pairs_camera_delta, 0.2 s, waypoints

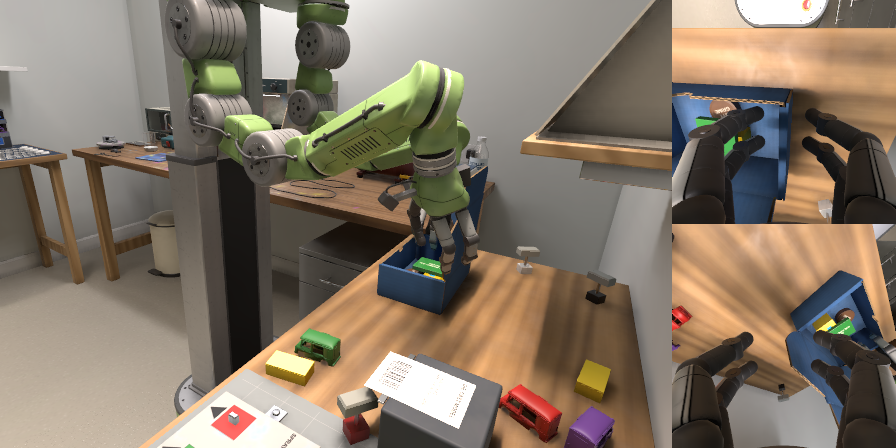R 176 39 648, 22 80 55, -29 -49 82, 64, tips 18 -40 147, 18 40 146, -18 39 146, -18 -40 146. L 231 39 955, -10 97 23, 52 -15 84, 44, tips 18 30 146, 18 -29 147, -18 -30 147, -18 30 146. Base. Camera 1199, 3 -94 -34

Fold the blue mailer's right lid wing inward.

R: position x=+0 y=+0 z=+0 rotation rx=+0.2 ry=-0.1 rz=+0.0 grip=+2 thumb thumb_x=+0 thumb_y=-1 thumb_z=+0 index index_x=+0 index_y=+1 index_z=+0 middle middle_x=+0 middle_y=+1 middle_z=+0 ring ring_x=+0 ring_y=-1 ring_z=+0 | L: position x=+0 y=+15 z=+4 rotation rx=-0.2 ry=+0.0 rz=-0.1 grip=-1 thumb thumb_x=+0 thumb_y=-1 thumb_z=+0 index index_x=+0 index_y=-1 index_z=+0 middle middle_x=+0 middle_y=+0 middle_z=+0 ring ring_x=+0 ring_y=+0 ring_z=+0 | base forward=+0 left=+0 turn_left=+0.0
